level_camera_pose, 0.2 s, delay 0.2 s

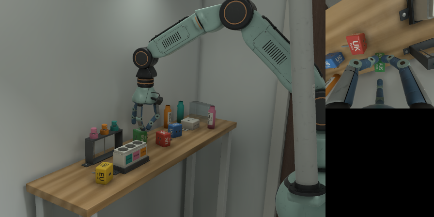R -54 405 1283, 0 100 0, -100 0 -9, 51, tips 0 -11 147, 10 6 147, -66 39 147. Camera 480, 1 25 97, 100 -3 0
R486601571500600500400500491051t500500500i500500500m500500500

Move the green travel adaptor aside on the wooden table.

R487609571500600499400499491051t500499501i500499500
